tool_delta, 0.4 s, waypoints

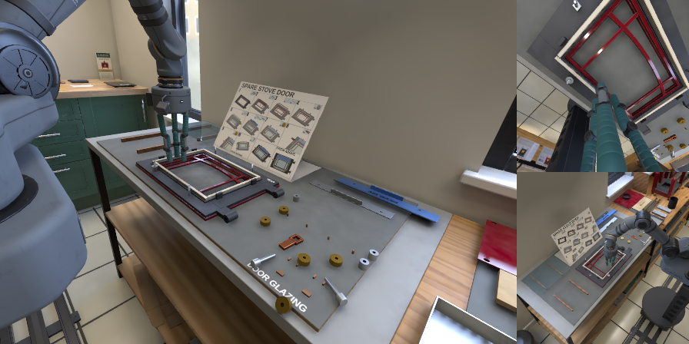R -227 296 709, 1 100 0, 71 -1 71, 30. Base. Camera 385, 3 43 90, 100 -7 0

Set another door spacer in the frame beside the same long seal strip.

R369578501500500500500 B500500500
